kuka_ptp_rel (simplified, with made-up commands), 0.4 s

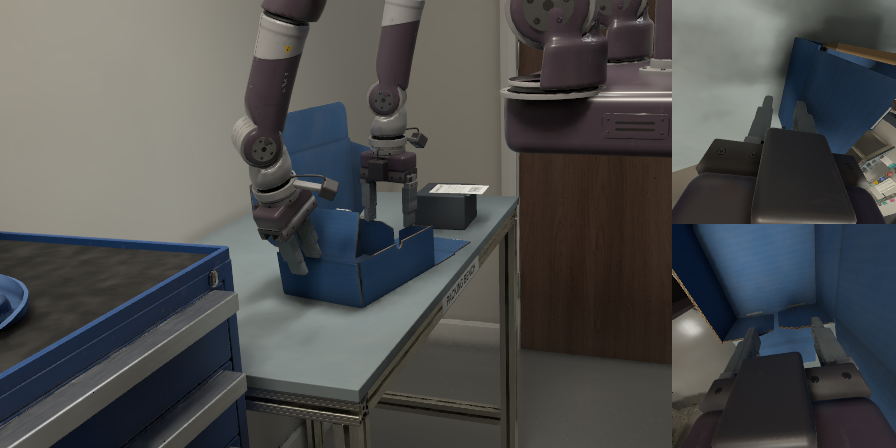R joints -11 50 29 88 -4 12 -69, 440 -116 866, 3 -1 -100, 99 -12 3, 74. L joints 9 56 26 78 42 34 -53, 460 166 869, -6 -39 -92, -9 -92 39, 32. Torso joints 821. Base. Camera -206 1253 1266, 47 -84 -26, -88 -47 -6

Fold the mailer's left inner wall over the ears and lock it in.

R: PTP_REL {A1 0.14, A2 0.33, A3 -0.09, A4 -0.18, A5 1.31, A6 -0.05, A7 -0.78}
R: GRIP(75.2)
L: PTP_REL {A1 -3.35, A2 -2.02, A3 0.40, A4 2.27, A5 -0.29, A6 -3.05, A7 3.24}
L: GRIP(51.9)
